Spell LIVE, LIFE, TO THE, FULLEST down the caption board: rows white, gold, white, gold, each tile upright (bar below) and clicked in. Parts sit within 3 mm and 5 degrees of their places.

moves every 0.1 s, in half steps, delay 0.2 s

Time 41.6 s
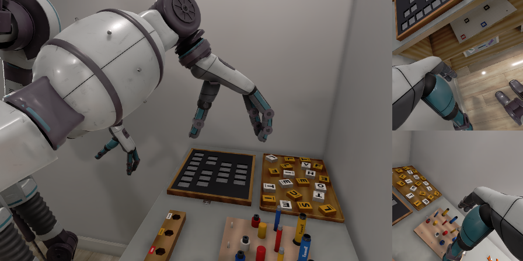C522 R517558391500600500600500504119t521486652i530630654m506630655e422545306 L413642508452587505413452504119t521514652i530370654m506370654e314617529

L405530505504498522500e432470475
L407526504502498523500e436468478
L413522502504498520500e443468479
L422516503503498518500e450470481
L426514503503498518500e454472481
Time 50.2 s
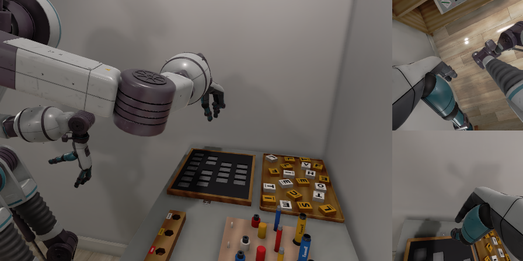C522 R517594526506600504567493574007t522539653i524578655m508555593e472541390 L363653510422563508437422497119t521514652i530370654m506370654e277598516

R494504496496506506500
R497502499497502503500
hold
hold
R500502500
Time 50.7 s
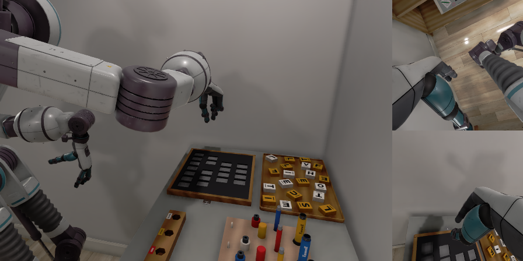C522 R515595525500600500571500570007t522539653i524578655m508555593e473540392 L363653510422563508437422497119t521514652i530370654m506370654e277598516

hold
B501501499
B505504496
B511510491
B519517485
B526523480
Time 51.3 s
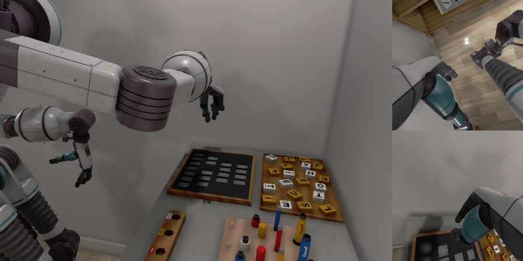C522 R516595525500600500572500570007t522539653i524578655m508555593e473540393 L364653511423563508437423498119t521514652i530370654m506370654e278598517

B531527476
B535530473
B538532470
B539534469
B540534468
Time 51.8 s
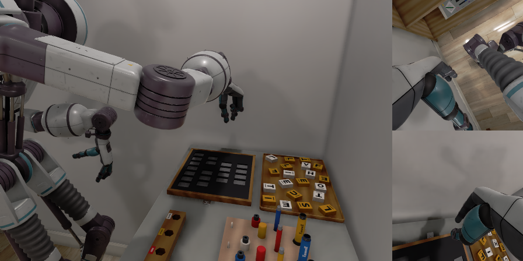C522 R538595524500600500577500564007t522539653i524578655m508555593e482540396 L385653524424563515437422503119t521514652i530370654m506370654e297598535

B539533469
B536531471
B532528475
B528524478
B522519483
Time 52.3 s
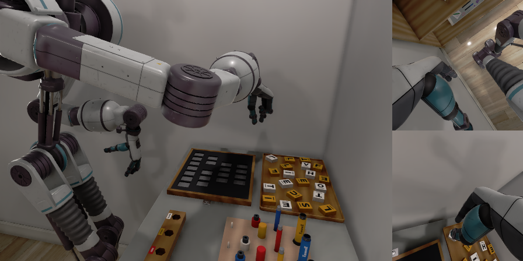C522 R566596520500600500584500554007t522539653i524578655m508555593e496540399 L414653537425563523438422510119t521514652i530370654m506370654e328598558

B516513488
B509507493
hold
hold
hold
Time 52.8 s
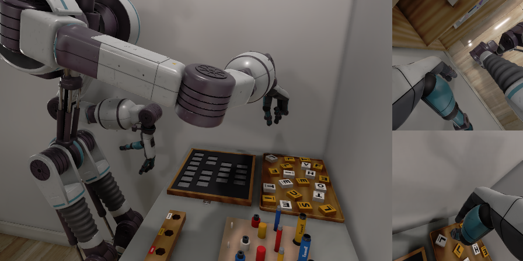C522 R578596517500600500587501550007t522539653i524578655m508555593e503540400 L427653542427562527439422513119t521514652i530370654m506370654e345598569

hold
hold
hold
hold
hold
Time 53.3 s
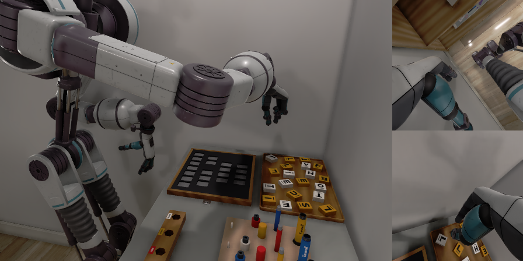C522 R578595517500600500587500550007t522539653i524578655m508555593e503540400 L426653541427563527438422513119t521514652i530370654m506370654e345598569

R499510498
R500526496503500501500
R499548492506500504500
R500562489508502503500
R499572487508502503500e481540490
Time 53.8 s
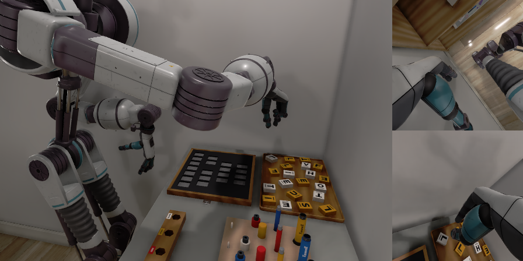C522 R577599517499600501587500550007t522539653i524578655m508555593e502541399 L426653541427563527438422513119t521514652i530370654m506370654e345598569

R499570487508500503500
R500558489508500503500
R498548494
R500530496503500501500
R501516497503500501500
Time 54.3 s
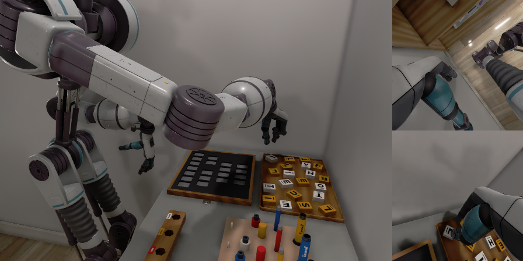C522 R577616514495600508587500549007t522539653i524578655m508555593e498552397 L426653541427563527438422513119t521514652i530370654m506370654e345598569

R499508498
hold
hold
hold
R505510502
R512524504
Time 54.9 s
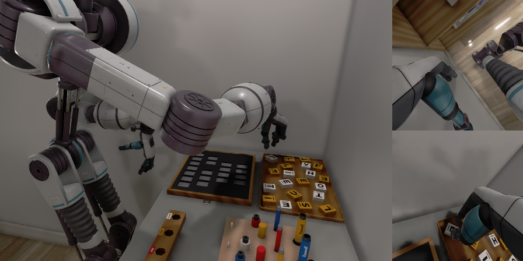C522 R577620514495599509587500549007t522539653i524578655m508555593e496555397 L426653541427563527438422513119t521514652i530370654m506370654e345598569

R514534508
R513536506499500498500e502510516
R508530503
R503520501
R500508500
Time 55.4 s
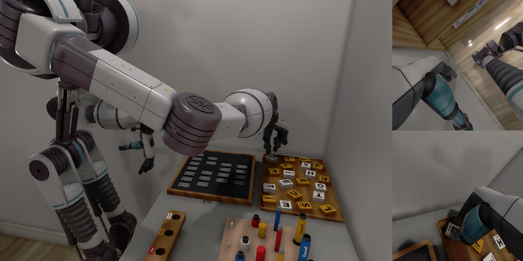C522 R580627515495600508587500550007t522539653i524578655m508555593e496557400 L426653541427563527438422513119t521514652i530370654m506370654e345598569

hold
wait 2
R502502499
R502504499
R500508500
R498508501
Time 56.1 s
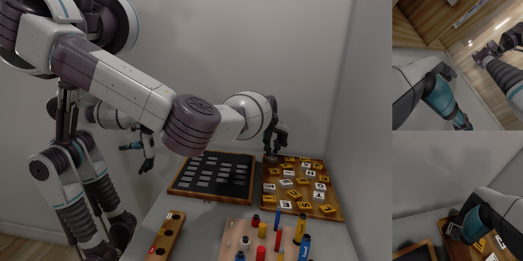C522 R580629515496600509587499550007t522539653i524578655m508555593e496558401 L426653541427563527438422513119t521514652i530370654m506370654e345598569

R500508500
R500508500
R500510500
R500510500
R500510500
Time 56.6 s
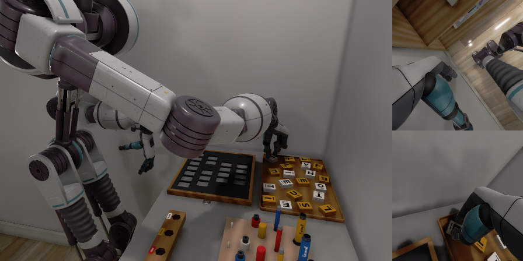C522 R580631515496600509587500550007t522539653i524578655m508555593e496559402 L426653541427563527438422513119t521514652i530370654m506370654e345598569

R500500500t500499500
hold
Rt499499500
hold
hold
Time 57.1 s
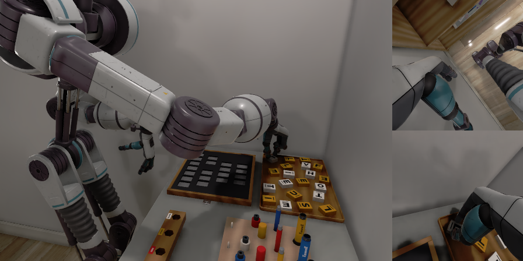C522 R580631515496600509587499550007t522538653i524578655m508555593e495560402 L426653541427563527438422513119t521514652i530370654m506370654e345598569

Ri500501501
hold
Rt500499501
R500502500t500501501i500497500
Rt500505500i500494500
Rt500506500i501493500
Rt500507499i501492499
Rt500507499i501491499
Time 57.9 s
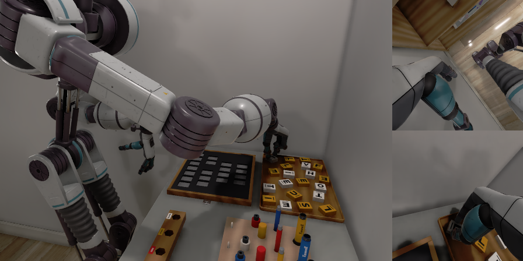C522 R580631515496600509587499550006t521539654i523577656m508555593e495560402 L426653541427563527438422513119t521514652i530370654m506370654e345598569

Rt500503500
Rt500506498i501493497m500500499
Rt501512496i502487495m500499496
Rt502518494i503482493
Rm500500496
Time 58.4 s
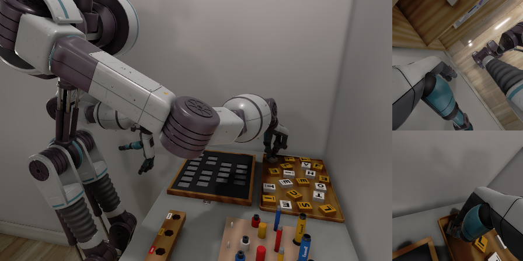C522 R580631515496600509587499550000t521542654i524571656m508555593e496559402 L426653541427563527438422513119t521514652i530370654m506370654e345598569

Rm500500496
Rm500500496
Rm500500496
hold
Rm500500496
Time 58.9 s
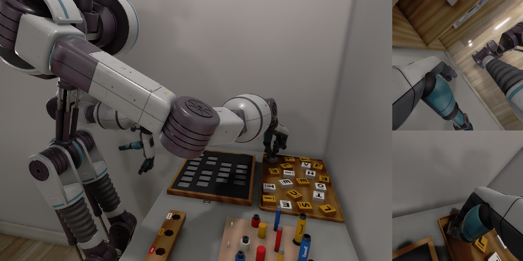C522 R580631515496600509587499550000t521542654i524571656m509554586e496560402 L426653541427563527438422513119t521514652i530370654m506370654e345598569

R500502500
R500496500m500500496
R500486500
R500472500m500501498
R497466497500498500500
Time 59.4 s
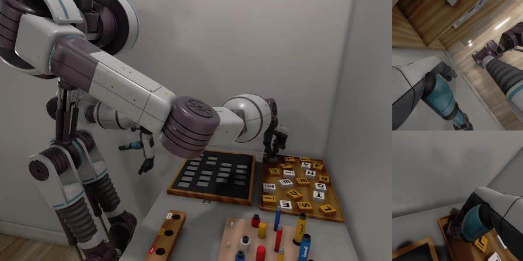C522 R580631515496600509587500550000t521542654i524571656m509554581e496559402 L426653541427563527438422513119t521514652i530370654m506370654e345598569

R486472492500490500500
R471482486501480502500
R451488474499468503500
R435492465501458502500e487474439
R421494458501448502500e480474431
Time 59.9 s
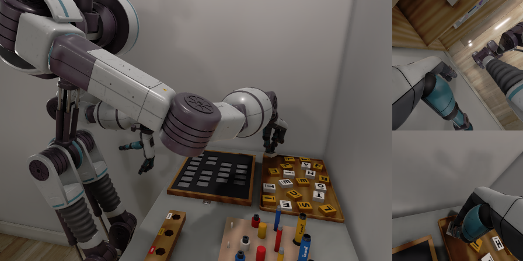C522 R577624513495600508583499556001t520542654i524571655m509555579e496556397 L426653541427563527438422513119t521514652i530370654m506370654e345598569

R414498454501442504500e477482434
R416500455502444506500e474490444
R427502462504452505500e477496457
R443502470504462505500
R457508478502470506500
